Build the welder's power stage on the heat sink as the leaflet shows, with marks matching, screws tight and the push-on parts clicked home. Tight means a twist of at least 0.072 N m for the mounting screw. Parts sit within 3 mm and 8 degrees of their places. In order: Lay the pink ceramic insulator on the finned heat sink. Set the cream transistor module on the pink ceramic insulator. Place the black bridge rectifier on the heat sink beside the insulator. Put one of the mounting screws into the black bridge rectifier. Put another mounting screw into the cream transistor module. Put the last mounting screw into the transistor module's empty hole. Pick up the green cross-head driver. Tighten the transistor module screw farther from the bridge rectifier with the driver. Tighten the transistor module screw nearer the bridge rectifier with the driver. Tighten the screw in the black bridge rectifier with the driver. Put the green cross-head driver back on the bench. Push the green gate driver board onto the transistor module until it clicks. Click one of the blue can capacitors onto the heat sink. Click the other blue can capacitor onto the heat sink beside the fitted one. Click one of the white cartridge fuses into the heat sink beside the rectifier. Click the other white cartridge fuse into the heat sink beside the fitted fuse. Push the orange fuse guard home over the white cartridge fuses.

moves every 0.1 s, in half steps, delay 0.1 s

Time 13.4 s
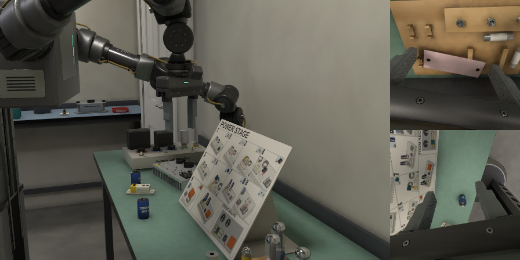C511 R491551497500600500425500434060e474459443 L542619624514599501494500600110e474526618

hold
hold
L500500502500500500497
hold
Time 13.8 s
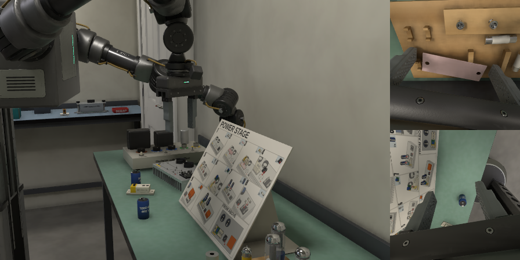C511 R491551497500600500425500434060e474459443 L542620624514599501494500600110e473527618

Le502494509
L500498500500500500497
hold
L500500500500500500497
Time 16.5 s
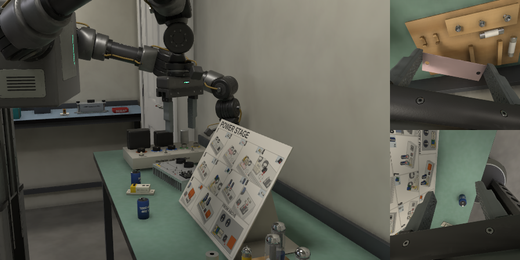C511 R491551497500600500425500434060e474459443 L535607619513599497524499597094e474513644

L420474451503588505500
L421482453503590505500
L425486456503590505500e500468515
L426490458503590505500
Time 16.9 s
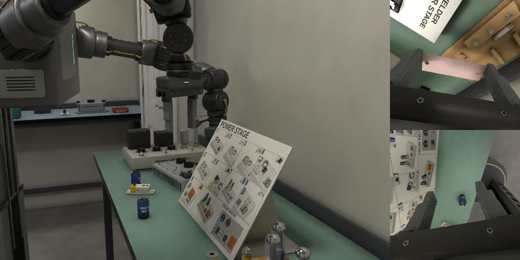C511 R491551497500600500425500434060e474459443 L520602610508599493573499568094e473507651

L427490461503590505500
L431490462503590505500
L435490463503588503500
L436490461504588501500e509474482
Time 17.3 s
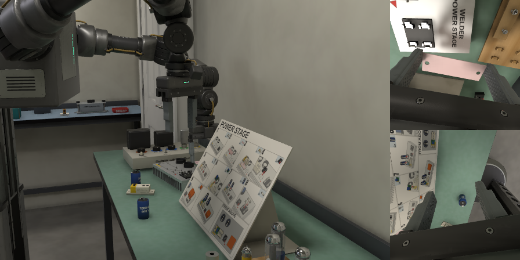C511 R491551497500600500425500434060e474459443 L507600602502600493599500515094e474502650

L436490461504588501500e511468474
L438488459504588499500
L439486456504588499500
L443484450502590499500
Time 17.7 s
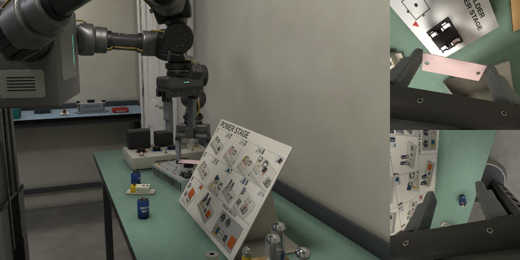C511 R491551497500600500425500434060e474459443 L495598595498600496590500457094e476497645

L448478445502588499500
L454474437502588499500
L467468428502588499500e514462423
L487462420503588497500e511454416
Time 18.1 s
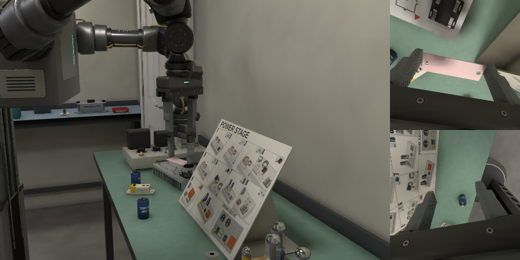C511 R491551497500600500425500434060e474459443 L485594584498600499551500414094e479491633

L511456418501582496500e506450413
L527458426500570498500
L535466443500550500500
L530478464500532500500
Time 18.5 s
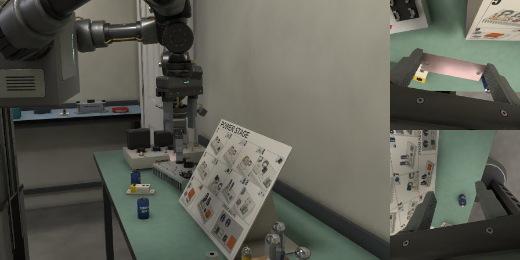C511 R491551497500600500425500434060e474459443 L488586569500600500502500400094e479483618

hold
L505496497
hold
hold
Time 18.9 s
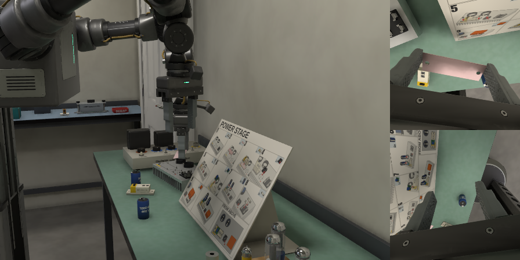C511 R491551497500600500425500434060e474459443 L491584566499600501492500400094e479482616

hold
B501500506
B503500518
L501500502 B505500533
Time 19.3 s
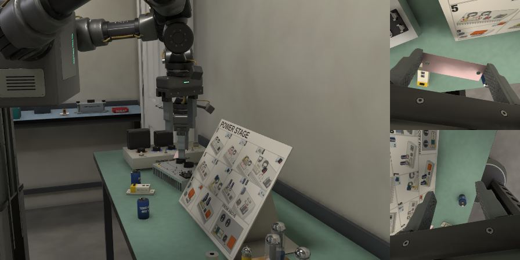C511 R492551498500600500426500433060e477459445 L491584566500600501493500400094e478482618

R502500507 L502500507 B507500546
R503500509 L501500509498500499500 B508500557
L500500506 B510501566
B511501573
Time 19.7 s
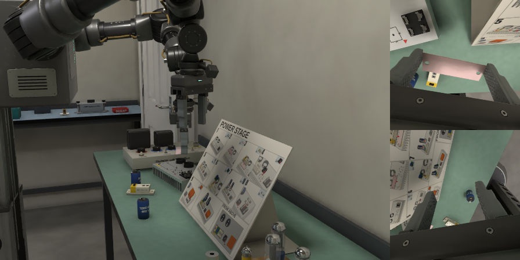C511 R502551516500600500436500423060e496459463 L490584584500600500508500400094e470482635

B511501576
L499500502 B511501575
B511501575
B510501569
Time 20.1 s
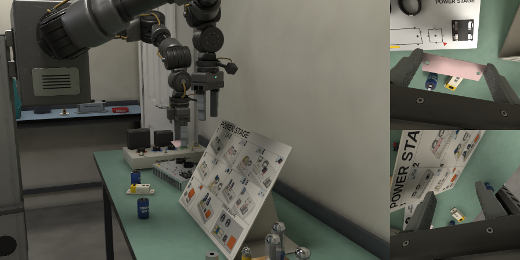C511 R511551546500600500454500411060e517459494 L485584610500600500530500404094e454482655

B509501562
B508501551
B506500540
L501498496 B504500527
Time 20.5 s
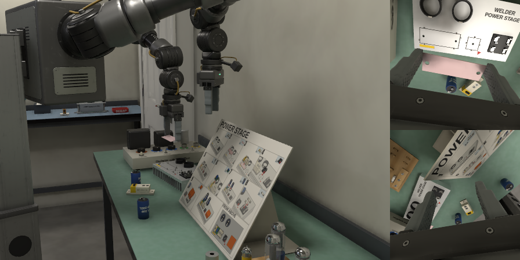C511 R513551571500600500470500404060e528459518 L477584630500600500546500411094e440482667

B502500513
R500498494 L502498493
R500500494
L500500497
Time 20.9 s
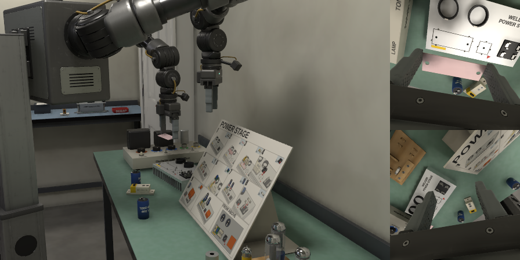C511 R514551576500600500474500403060e530459522 L475584633500600500549500413094e438482669

hold
hold
hold
hold
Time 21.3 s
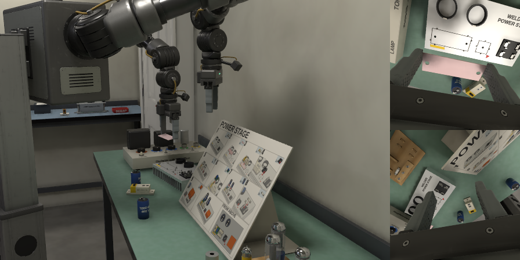C511 R514551575500600500474500404060e530459521 L475584632500600500549500413094e438482668

hold
L499516499
L497538500
L496564501
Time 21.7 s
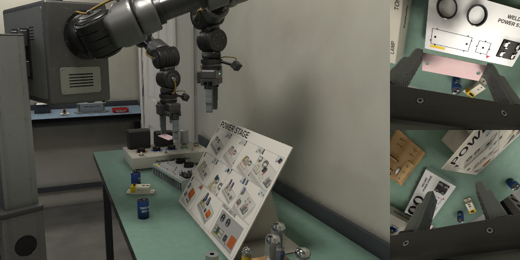C511 R514551575500600500474500404060e530459521 L475585632500600500549500413094e438482668

L494578503
L497584503
L496582501500498500500
L497566500
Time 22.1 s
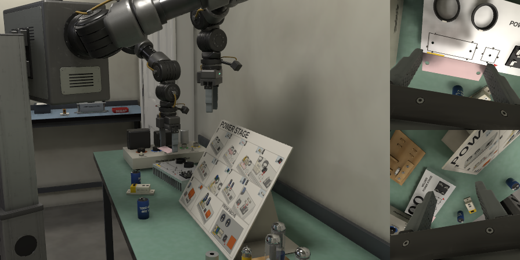C511 R514551576500600500474500404060e530459521 L475600633500600500549500413094e439496667

L497548500
L500524500501500499500
hold
hold
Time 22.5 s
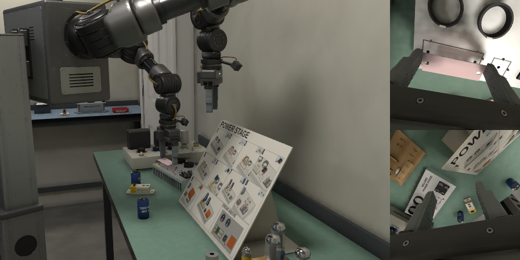C511 R514551575500600500474500404060e530459521 L474609633500600500549500413094e440501666

hold
L501502504492502512500
L502506509486502523500
L504510510488502522500
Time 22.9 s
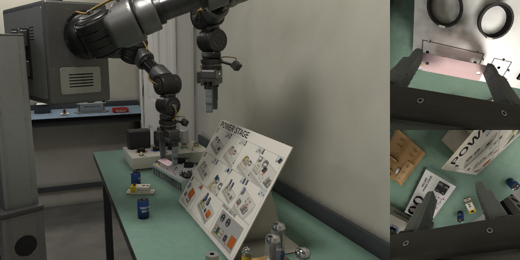C511 R513551575500600500474500404060e530459521 L475609633495600498549500413094e440502665

L504512507
L503510503e502518496
L501508501e494516503
L499508501
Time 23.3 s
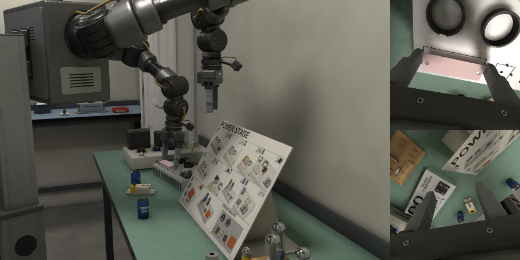C511 R514551575500600500474500404060e530459521 L475611634488599494548500412094e441504663

L499510501
hold
hold
L500506500
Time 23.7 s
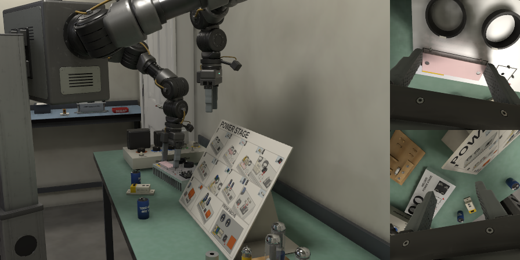C511 R513551575500600500474500404060e530459521 L475612635488599493548499412094e440506664

hold
hold
L500494500
L500484500
L500484500
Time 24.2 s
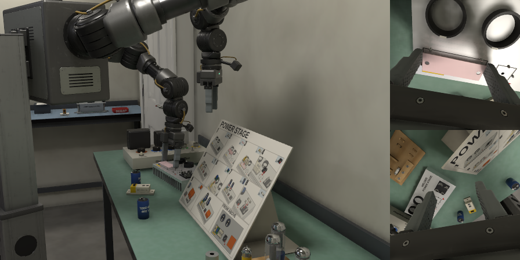C511 R514551575500600500474500404060e530459521 L475611634488599493548500412094e440506664

L500490500
hold
hold
hold
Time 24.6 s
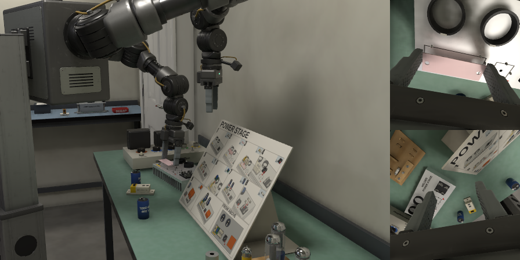C511 R514551575500600500474500404060e530459521 L475610634488599494548500412094e440505664

L501500501509500486500
L501498501517500471500
L499498501519500464500
L497498500516500467500
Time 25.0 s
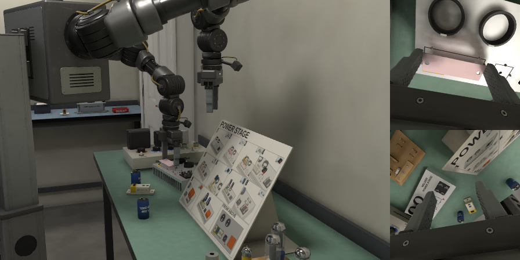C511 R514551575500600500474500404060e530459521 L475610635502600502548501412094e438503667

L497500500514498471500
L500502500512500478500
L501504499508500488500
L501506499503500494500
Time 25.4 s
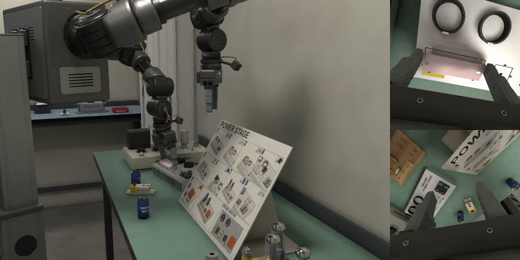C511 R514551575500600500474500404060e530459521 L475610635518598510549500413094e437504669

L499508499
L497508500
hold
hold
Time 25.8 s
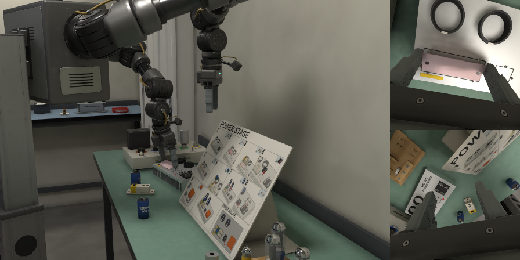C511 R514551575500600500474500404060e530459521 L475611635518598510549500413094e437505669

hold
L500500500500500500490
L501502501500500500490
L501502501500500500490
L500502500500500500510
L500502500500500500504
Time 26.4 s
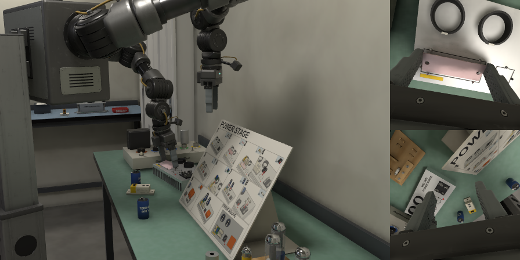C511 R514551575500600500474500404060e530459521 L475611635518598510549500413093e437505668

hold
hold
hold
hold
hold
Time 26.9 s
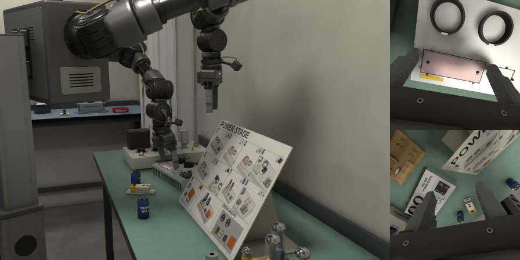C511 R514551575500600500474500404060e530459521 L475612635518598510549500413103e437506668

hold
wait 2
L500498500500500500507
hold
hold
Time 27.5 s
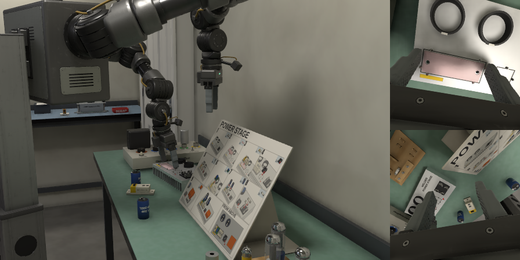C511 R514551575500600500474500404060e530459521 L475612635518598510549500413097e437505668

hold
hold
hold
R481516503500484500500 L496478504500498500460
R460532506500464500500 L490454509499494501460
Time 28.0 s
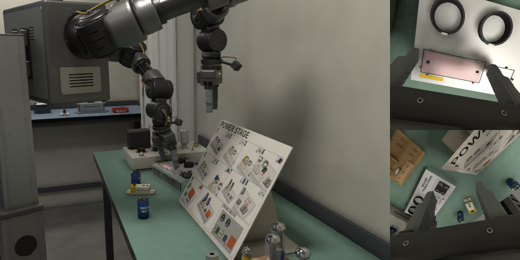C511 R514551575500600500474500404060e530459521 L475611635518598510549500413104e437505668

R441550510500438500500 L473430524499484501460
R433556512500420500500 L454418542498474504470e474434548
R430558512500410500500 L439416558497464506500e462428556
R433554512500406500500 L433418563495456507500e452428560
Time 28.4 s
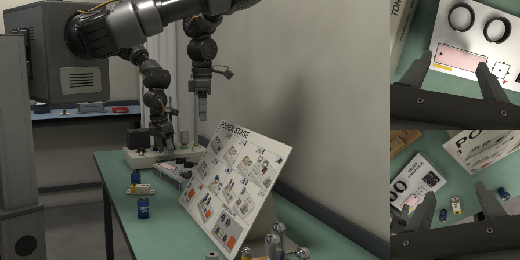C511 R503561577500600500516500401060e531465532 L470598640515598511559500419060e433493677

R439550510500404500500 L430420566493450507500
R443548508500406500500e494536565 L430422563491448508500
R446542509500406500500e494532562 L429420564491446508500
R446544509500406500500e490536566 L429422564490444507500
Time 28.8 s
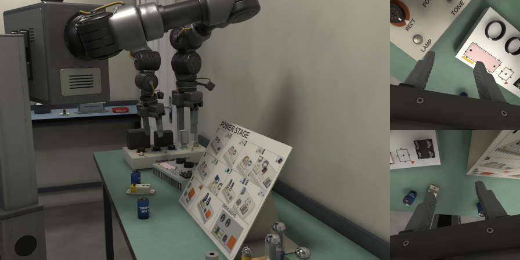C511 R491570579500600500572500430060e530472545 L456582652508599510582500442060e420480689

R447544507500406500500e490542558 L429422564491444505500
R449542509500406500500e487544557 L432420565491446505500
R449542509500406500500e483548559 L430420563490448504500
R449542509501406501500e479542560 L432422562491450502500
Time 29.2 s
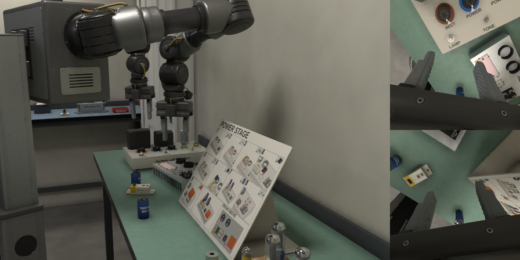C511 R481579581500600500599500486060e527481557 L443567665502600506597500475060e401470700

R449544509501406501500e476544560 L433424560491456502500
R449544509500406500500e473550557 L438428556493464501500e396440519
R447546507500406500500e469558558 L450442546496474501500e413448508
R446548509500406500500e465558556 L463456534499484501500e435464502
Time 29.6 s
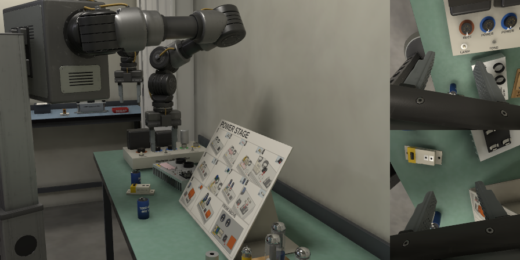C511 R471587583500600500589500547060e521490568 L430553676501600501600499503060e380460705

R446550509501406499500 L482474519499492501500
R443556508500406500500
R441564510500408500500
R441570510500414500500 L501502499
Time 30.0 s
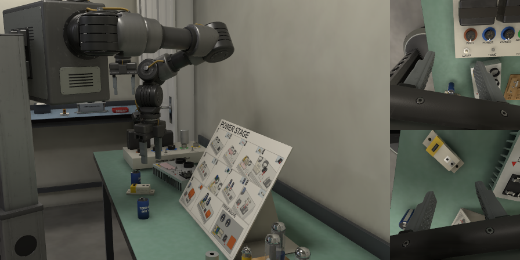C511 R462596584500600500551500586060e515499576 L427549679500600500600500508060e376458705

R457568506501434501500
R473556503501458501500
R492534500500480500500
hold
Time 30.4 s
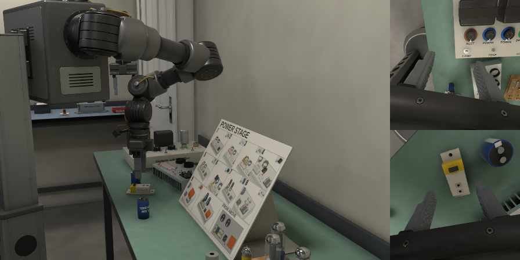C511 R453609585500600500506500600060e508514582 L427549679500600500600500508060e376458705

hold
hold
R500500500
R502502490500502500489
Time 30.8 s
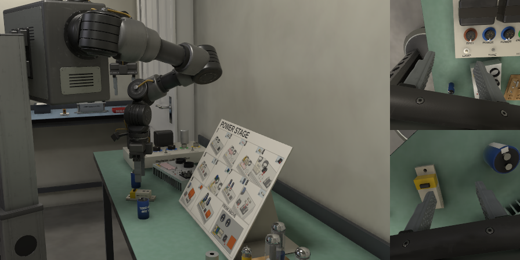C511 R453610585500600500504500600060e508515582 L427549679500600500600500508060e376458705

R504508472500506500500e508506490
R508512452500508500500
R509514441500510500500
R508520447500510500500
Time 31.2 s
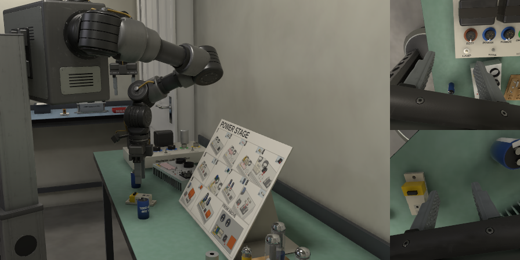C511 R454612580500600500508500600049e510517578 L427549679500600500600500508060e376458705

R505528463500508500500
R504536480
R500538492
R500544494501500499460e503548470
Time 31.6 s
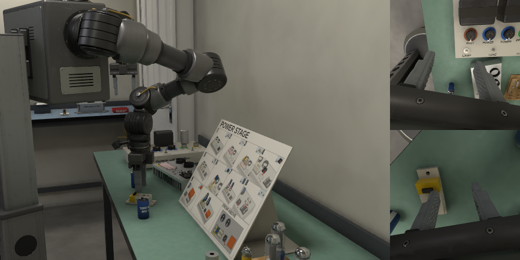C511 R455615574500600500513500599049e511521575 L427549679500600500600500508060e376458705

R500544494504500499460
R503500497500500500500e498498504
R505500509506500500510
hold
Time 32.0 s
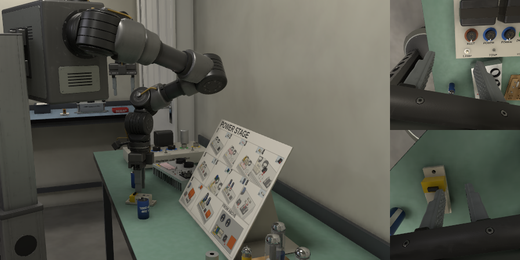C511 R455615572499600495512505599016e512520574 L427549678500600500600500508060e376458705

hold
R499496501503500497500
hold
hold
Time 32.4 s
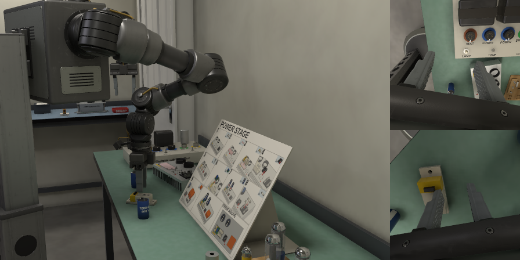C511 R455616574499600497512503599048e512521574 L427549679500600500600500508060e376458705

hold
R501488501
R499474501
R499468501
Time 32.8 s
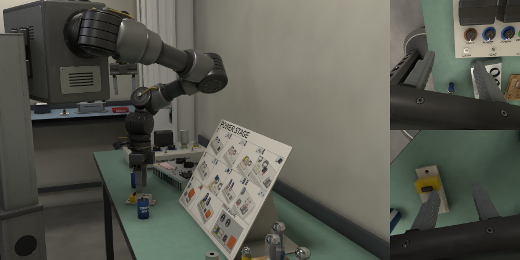C511 R455614573499600498513502599048e512519575 L427549679500600500600500508060e376458705

R499472496500500500511
R501484477501502499500
R503494459504504499500
R504502448504506499500
